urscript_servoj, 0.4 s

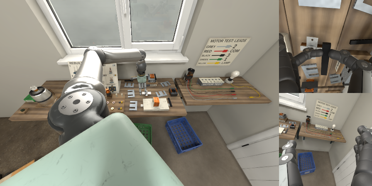R joints -24 59 66 120 -59 30 145, 472 -404 466, 75 65 -13, 65 -66 38, 126, tips 0 -75 145, 23 74 147, 0 74 147, -23 74 147. L joints 85 70 -98 83 -73 -5 -21, 522 532 79, 10 5 -99, 55 83 10, 10, tips 0 15 128, 23 -90 140, 0 -12 130, -23 -84 143. Torso joints 729. Base. Head 50 47. Camera 104 62 674, 43 52 -74, 77 -64 0
servoj([-0.4237, 1.0317, 1.1589, 2.0997, -1.0264, 0.5226, 2.5222]) # right
rq_move(0) # right
set_thumb([0.000, -0.075, 0.145]) # right
set_index([0.023, 0.074, 0.147]) # right
set_middle([0.000, 0.074, 0.147]) # right
set_ring([-0.023, 0.074, 0.147]) # right
servoj([1.4903, 1.2297, -1.7024, 1.4572, -1.2729, -0.0798, -0.3646]) # left
rq_move(235) # left
set_thumb([0.000, 0.015, 0.128]) # left
set_index([0.023, -0.090, 0.140]) # left
set_middle([0.000, -0.012, 0.130]) # left
set_ring([-0.023, -0.084, 0.143]) # left
set_torso([0.729])
set_base([0.000, 0.000, 0.0000])
set_head([0.8793, 0.8283])

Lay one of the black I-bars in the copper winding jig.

servoj([-0.4238, 1.0327, 1.1568, 2.0992, -1.0250, 0.5213, 2.5222]) # right
servoj([1.5117, 1.2815, -1.5970, 1.8453, -1.2932, -0.3285, 0.3286]) # left
rq_move(255) # left
set_thumb([0.000, 0.001, 0.120]) # left
set_index([0.023, -0.090, 0.139]) # left
set_middle([0.000, 0.011, 0.114]) # left
set_ring([-0.023, -0.089, 0.140]) # left
